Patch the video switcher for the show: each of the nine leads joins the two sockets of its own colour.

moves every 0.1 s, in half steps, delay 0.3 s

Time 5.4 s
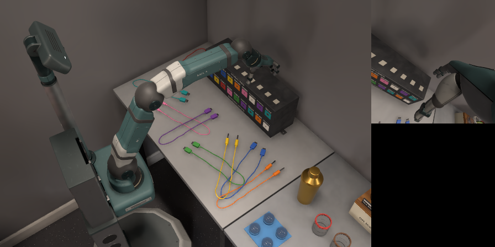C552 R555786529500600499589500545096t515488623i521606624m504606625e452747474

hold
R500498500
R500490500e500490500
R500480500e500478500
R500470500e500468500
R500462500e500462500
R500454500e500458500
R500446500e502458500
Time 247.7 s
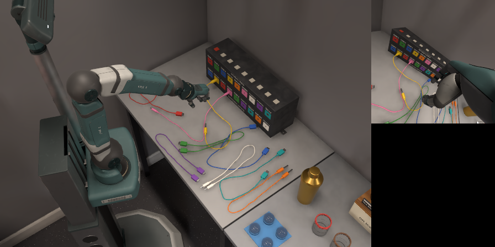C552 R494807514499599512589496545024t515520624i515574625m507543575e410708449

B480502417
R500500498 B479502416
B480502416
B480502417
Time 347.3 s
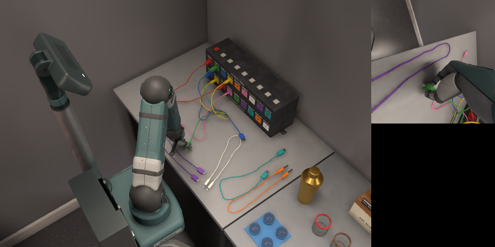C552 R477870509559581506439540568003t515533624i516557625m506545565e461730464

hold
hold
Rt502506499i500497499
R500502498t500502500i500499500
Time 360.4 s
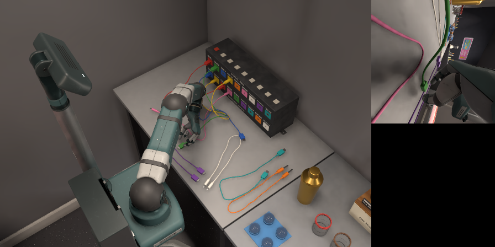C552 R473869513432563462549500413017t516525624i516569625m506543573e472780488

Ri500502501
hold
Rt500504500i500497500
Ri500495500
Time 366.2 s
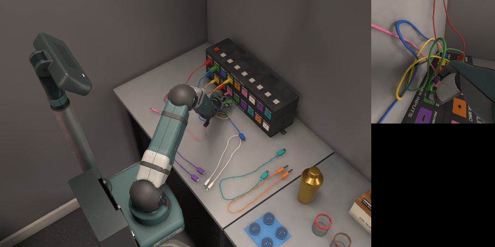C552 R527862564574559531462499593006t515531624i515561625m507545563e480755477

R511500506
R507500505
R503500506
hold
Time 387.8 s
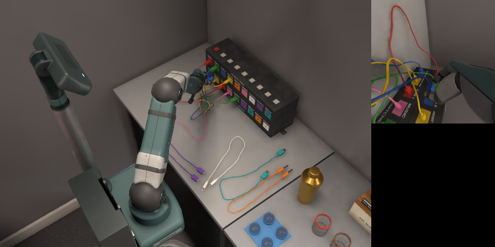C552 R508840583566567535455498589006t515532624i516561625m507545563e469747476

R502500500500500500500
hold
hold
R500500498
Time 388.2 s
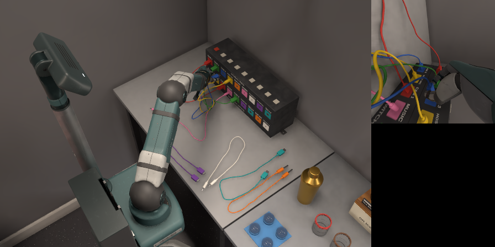C552 R512842586566567534456497590006t515532624i516561625m507545563e471750477

hold
hold
hold
R500496500
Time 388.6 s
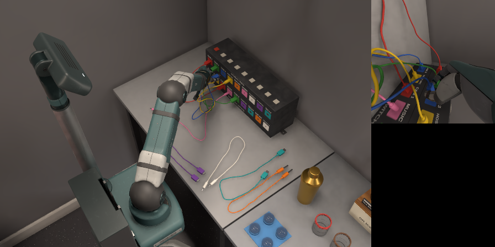C552 R512842586566567534456498590006t515532624i516561625m507545563e471750477

R500480500
R496462498
R478450485500498500500
R455452470500496500500
R441486460500494500500
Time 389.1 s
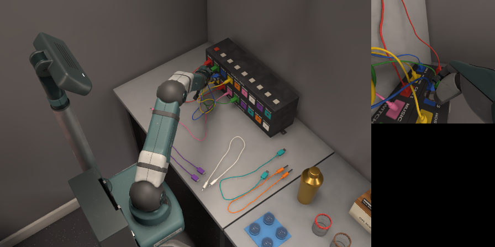C552 R512839586566567534456498590006t515532624i516561625m507545563e470748476

R445526461500494500500
R498546498500500500500
R552544535500506500500
R563532542498508502500t503516495
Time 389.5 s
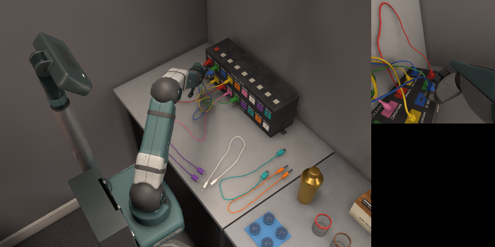C552 R503832581565567537453497588006t515532624i516561625m507545563e466740471

R546516530500506500500
R523504513
hold
hold
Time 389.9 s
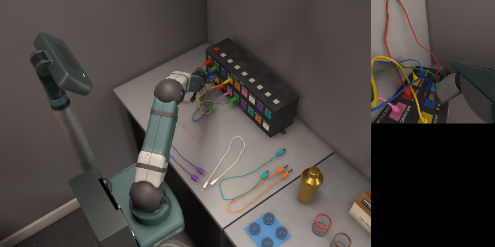C552 R510841585566567534455498590006t515532624i516561625m507545563e470749477

R500500500
hold
R503502504
R509502511
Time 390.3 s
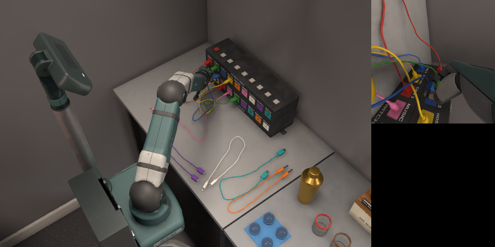C552 R512842586566567534456497590006t516532624i516561625m507545563e471750477

R512502514500502502500
R513504512
R511502509502502500500
R509500507
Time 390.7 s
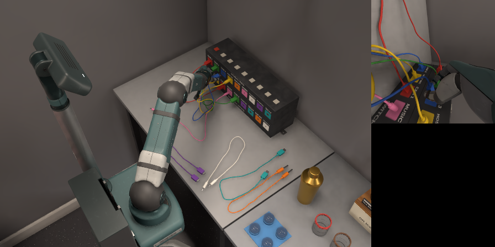C552 R513842588566567534457497590006t516532624i516561625m507545563e471752478

R509500505
R508500503
R505498505
R505498507500500498500
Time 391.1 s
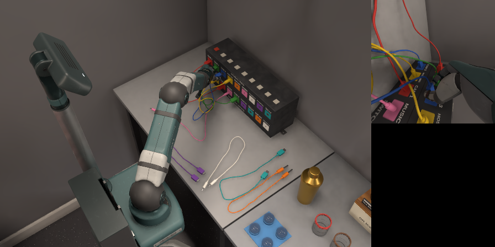C552 R515843589566567534457497590006t516531624i516561625m507545563e472754479

R506496503505496491500
R506494497511492479500t499517495i502485495
R507492491512490473500
R509494489509490475500
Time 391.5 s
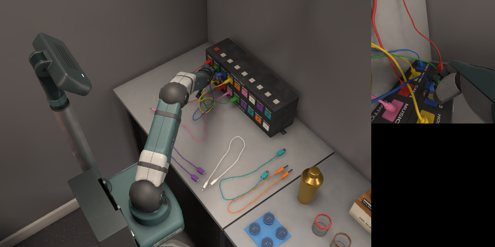C552 R515843590567566534457497590006t519531624i516560625m507545563e472755479

R509496493506494483500
hold
hold
hold
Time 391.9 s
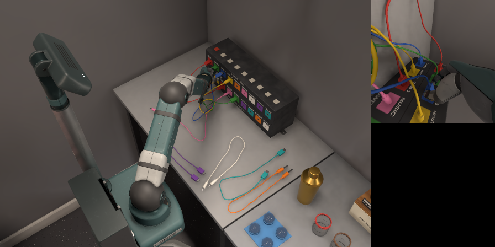C552 R516841588574551543450499587006t516531624i516561625m507545563e472753479

hold
R496498498
R491498495
R483500494500498500500
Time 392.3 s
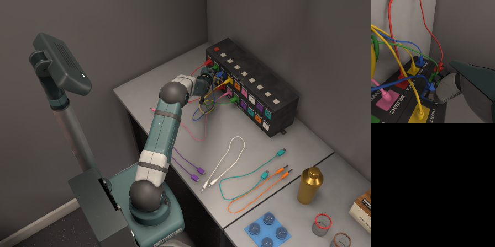C552 R517841588575550544450499587006t516531624i516561625m507545563e472753479

R477500491
R479500491500498500500
R485500494500498500500
R492500497
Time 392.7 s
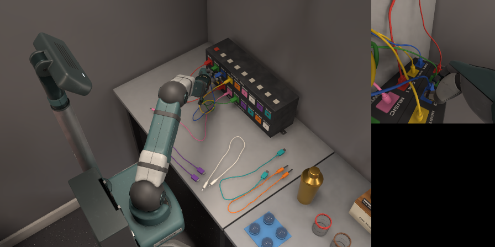C552 R513841587574550545449499586006t516531624i516561625m507545563e471752478

hold
hold
hold
R502500502497504510500t500517494
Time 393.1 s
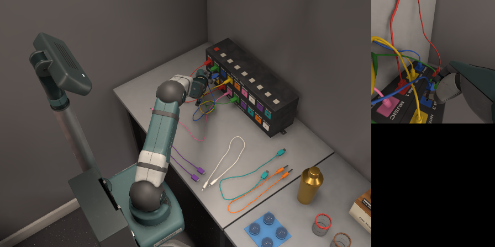C552 R511841586574550546448499585006t516531624i516561625m507545563e470751478

R503502506491508519500
R505504507489510521500
R505504505492508517500
R504502502494506511500
hold
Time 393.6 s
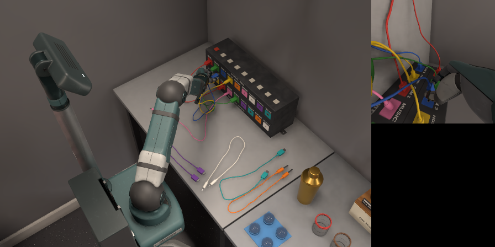C552 R511842587570558541451498587006t514532624i516561625m507545563e470751478

hold
R498500500
R500500500
R508500503504502502500t503516495
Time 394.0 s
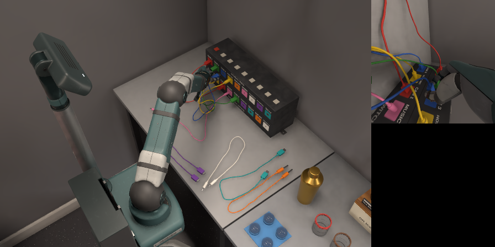C552 R512842587568564536454498589006t514532624i516561625m507545563e471751478

R513502506507506505500
R515502508507506505500
R513502508
R511500506502502500500
R507498505
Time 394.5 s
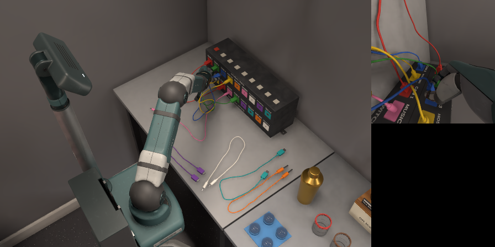C552 R514843588567565537457493590006t515532624i516561625m507545563e472753479

R503498504
R503498504502500498500
R504498501507496489500
R504496497511492479500
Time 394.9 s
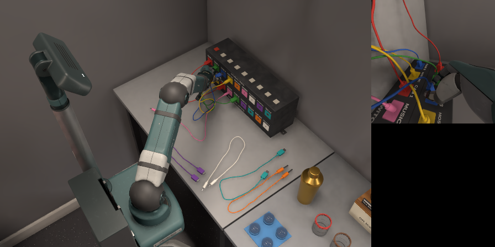C552 R515843589567564537458493590006t516532624i516561625m507545563e472754479

R505494495513492476500
R505496495513494477500
R504496497510496485500
hold
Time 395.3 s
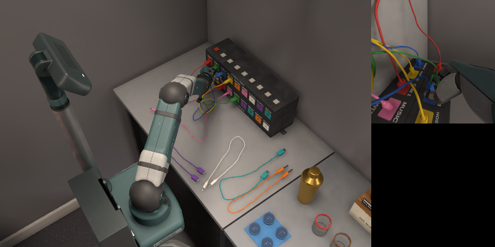C552 R516842589572554544453492588006t516531624i516561625m507545563e472754479

hold
hold
R496500498
R491500493
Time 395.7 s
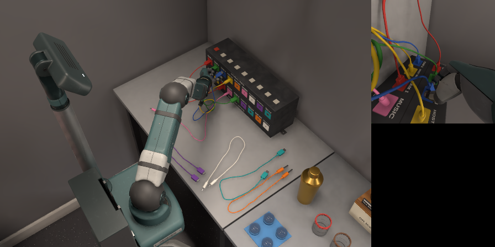C552 R516841589575547547451491587006t516532624i516561625m507545563e472755479

R483500490500498500500
R477500489
R479500489500498500500
R487498492
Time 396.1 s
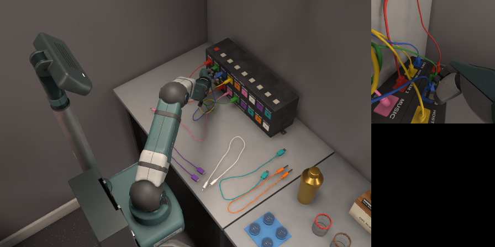C552 R514841587575547548450491586006t515532624i516561625m507545563e472753479

R495500495
hold
hold
hold
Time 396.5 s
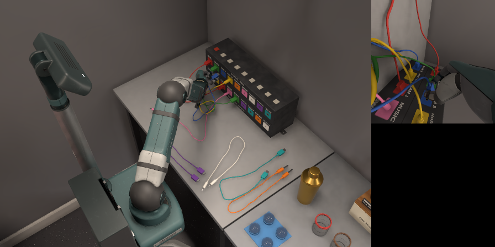C552 R511841586574547549449491586006t515532624i516561625m507545563e471752478

hold
R500500500500500500500
R500498500498500502500
R503498504493504509500
R509498507486506518500
R513498512478510527500
R512496514478514531500
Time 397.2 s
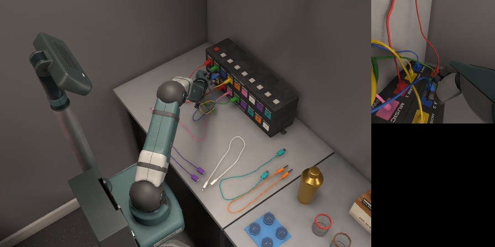C552 R511841586573550547450492586006t515532624i516561625m507545563e471751478

R511496511481512526500
R507498507486508516500
R502498502493504509500
hold
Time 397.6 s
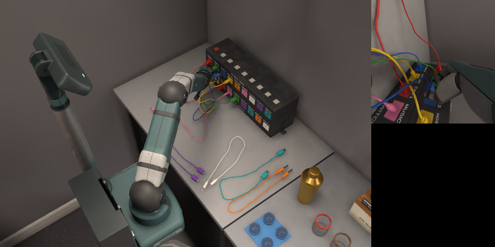C552 R514842588564570532459496591006t515532624i516561625m507545563e472752478

hold
R500500500
R502500500
R504502501
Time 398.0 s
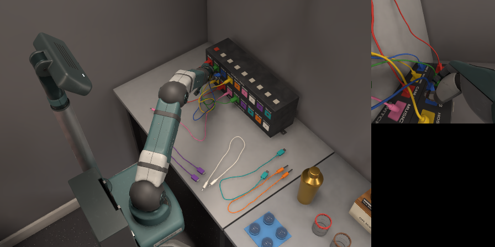C552 R514842588562573528461498592006t515532624i516561625m507545563e472752478

R506502501
R506502503502502500500
R506500503
R504498502500500500500
R504498502
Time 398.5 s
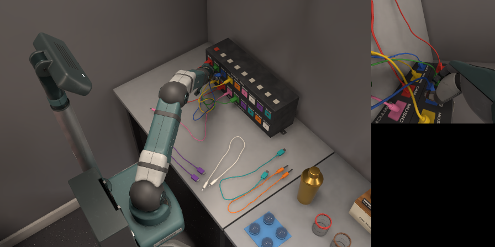C552 R514842589562573528461498592006t515532624i516561625m507545563e472753479

hold
R504500502
hold
R502500502
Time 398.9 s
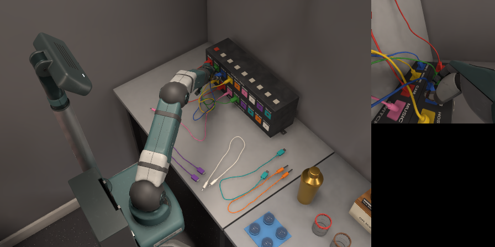C552 R515842589562573528461497592006t515532624i516561625m507545563e472754479

hold
R502500500500500500500
hold
hold
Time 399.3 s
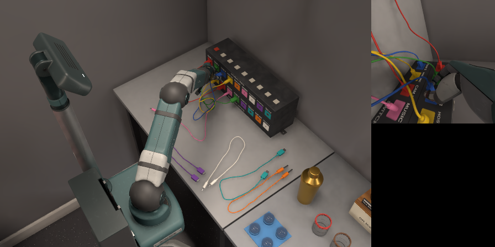C552 R516842589562573528461497592006t516531624i516561625m507545563e473754479

R502500502
R502500502500500498500
R502500498505496491500
R502500496511492481500
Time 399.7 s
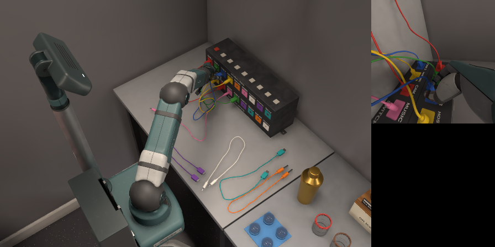C552 R516842589562573528462497592006t516531624i516561625m507545563e473754479

R501502496513490477500
R501502496515490476500
R501500496513490476500
R501500496513492476500
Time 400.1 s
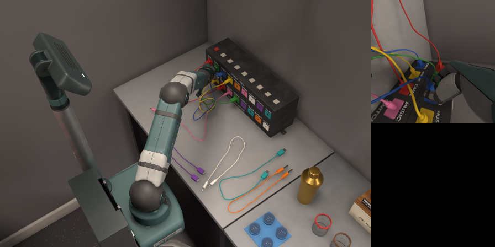C552 R516842589567566534457496590006t516531624i516561625m507545563e472753479

R502498498508494485500
R502498500503498494500
hold
Rt498517494
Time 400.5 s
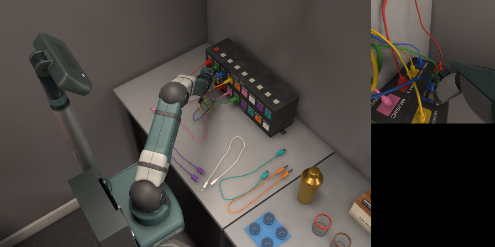C552 R516842589574550545451496587006t517531624i516561625m507545563e472754479

hold
R506496499
R510496499
hold
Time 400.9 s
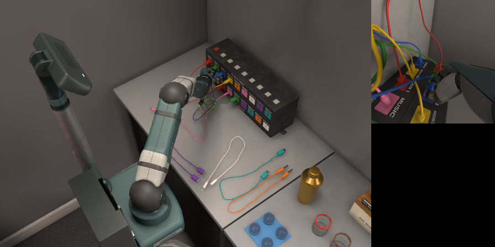C552 R516842589575549545450496587006t517532624i516561625m507545563e472754479

hold
R510494499502502500500t499519493i503482493
R514494498t499520493i503480493
Ri503479492
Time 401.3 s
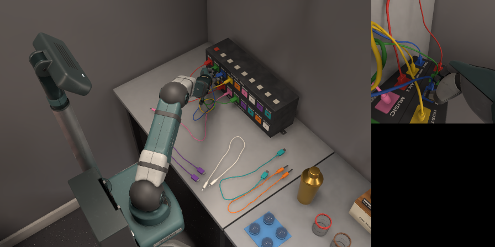C552 R517842589575549545451496587006t517532624i516561625m507545563e472754479

hold
R512496500
R514496500
Rt499521492i504477490
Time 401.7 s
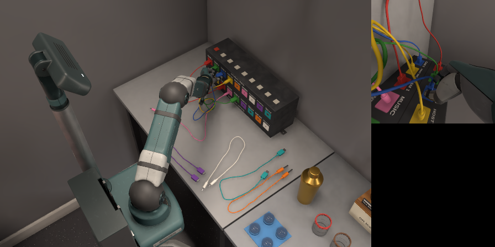C552 R517841588575549545451496587005t517533624i516562625m507545563e473754479

R518496498500502500500t499522492i504475490
Rt499522491
R516496498
hold
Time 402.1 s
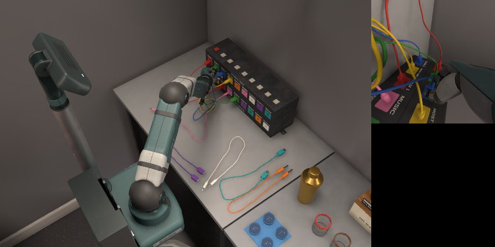C552 R517841588575549544451496587005t517533624i518561625m507545563e473754479

hold
R520500499500502500500i499475489
R526500499t499523491
R526498501i500474489
Rt501522491
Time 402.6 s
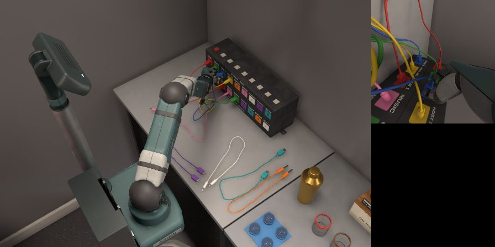C552 R518841588575549544451496587005t518533624i521562626m507545563e473754479

R522498499
hold
hold
R510498499t501520492i505476490
